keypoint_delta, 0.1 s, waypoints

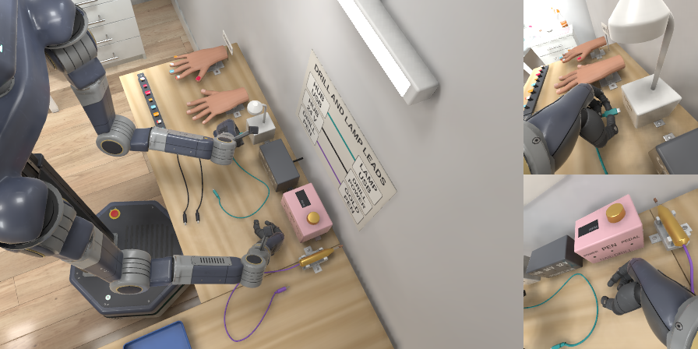R 82 1241 399, -33 55 76, 90 43 8, 12, tips 15 28 125, 15 66 125, 6 44 74, -10 41 66, -21 39 60. L 4 1242 704, 39 90 18, 39 2 -92, 0, tips 18 -38 105, 19 -59 107, 6 -45 63, -10 -43 56, -22 -42 51. Base. Camera 2069, 6 91 41, 100 -6 0

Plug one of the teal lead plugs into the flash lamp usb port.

R501500501495499498503503499t500500500i500501500m500500500r500500500l501500498 L509495510485508475479512482t503484490i502515491m500500501r500500500l500500500 B500500500
